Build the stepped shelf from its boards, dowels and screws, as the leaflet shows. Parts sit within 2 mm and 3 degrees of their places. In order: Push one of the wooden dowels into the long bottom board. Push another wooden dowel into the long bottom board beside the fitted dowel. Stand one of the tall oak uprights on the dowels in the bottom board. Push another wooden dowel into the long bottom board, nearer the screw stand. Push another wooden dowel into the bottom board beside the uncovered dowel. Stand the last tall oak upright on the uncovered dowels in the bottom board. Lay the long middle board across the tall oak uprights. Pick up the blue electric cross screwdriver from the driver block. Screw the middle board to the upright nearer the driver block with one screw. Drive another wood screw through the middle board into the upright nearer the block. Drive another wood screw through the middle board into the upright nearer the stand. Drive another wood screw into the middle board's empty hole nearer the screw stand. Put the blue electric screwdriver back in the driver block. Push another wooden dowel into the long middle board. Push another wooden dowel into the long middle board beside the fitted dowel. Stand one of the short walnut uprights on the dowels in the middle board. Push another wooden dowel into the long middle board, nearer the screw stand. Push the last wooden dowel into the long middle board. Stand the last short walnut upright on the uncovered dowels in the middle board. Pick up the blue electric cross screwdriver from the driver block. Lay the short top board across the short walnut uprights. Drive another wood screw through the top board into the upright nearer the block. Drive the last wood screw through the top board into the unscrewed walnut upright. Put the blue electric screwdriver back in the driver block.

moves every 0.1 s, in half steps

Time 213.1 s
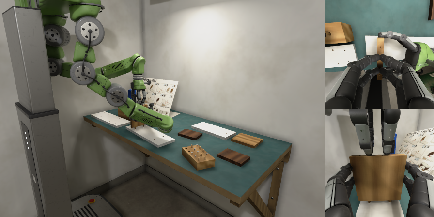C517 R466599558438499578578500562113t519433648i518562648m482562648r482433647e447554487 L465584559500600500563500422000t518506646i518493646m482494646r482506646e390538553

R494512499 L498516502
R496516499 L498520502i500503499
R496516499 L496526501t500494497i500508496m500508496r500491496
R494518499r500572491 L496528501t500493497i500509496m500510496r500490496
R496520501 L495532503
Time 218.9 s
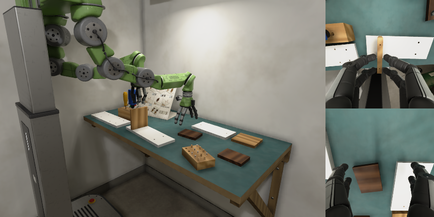C517 R539609556500600500570500571126t519421644i518579644m482579644r482421644e475537513 L465580559500600500563500422015t518516646i518484646m482484646r482516646e390536553

hold
B501498500
B503492500
B506483500
B510473501
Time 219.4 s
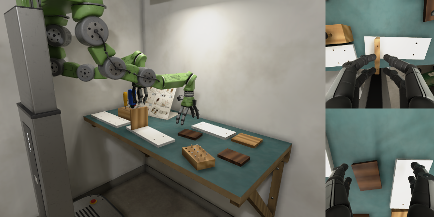C517 R542609555501600500570500571126t519421644i518579644m482579644r482421644e478537512 L468580558500600499563499422015t518515646i518484646m482484646r482516646e393536551

B514464501
B517456500
B519450500
R500500498 B520445501
B521442501
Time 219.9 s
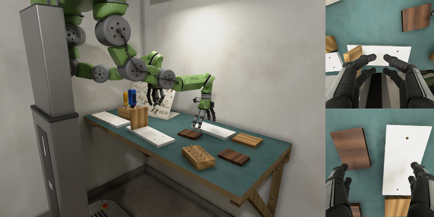C517 R568609543500600500570500571126t519421644i518579644m482579644r482421644e501537501 L494580546500600499563500423015t518515646i518484646m482484646r482516646e416536541

B522440501
B523440500
B522440500
B521443501
B520447501
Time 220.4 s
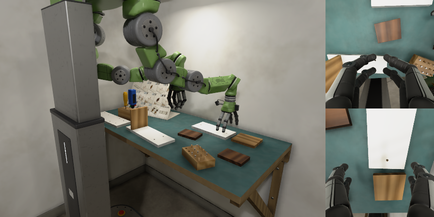C517 R598610529500600500570500571126t519421644i518579644m482579644r482421644e531537487 L524581531500600500564500423015t518516646i518484646m482484646r482516646e446536526

B518453501
B515460500
B512467500
B509476500
B505485501
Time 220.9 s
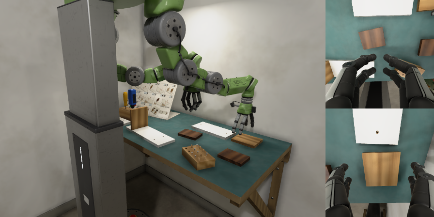C517 R615610521500600500570500571126t519421644i518579644m482579644r482421644e550537478 L541581523500600500564500423015t518516646i518484646m482484646r482516646e465536517

hold
hold
hold
hold
hold
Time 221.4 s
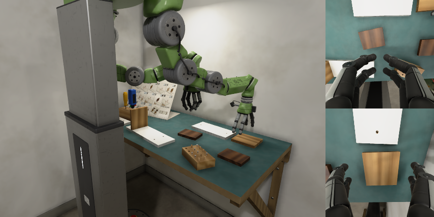C517 R614609521500600500570500571126t519421644i518579644m482579644r482421644e551537477 L540580523500600499564499423015t518516646i518484646m482484646r482516646e466536516

hold
hold
hold
hold
hold
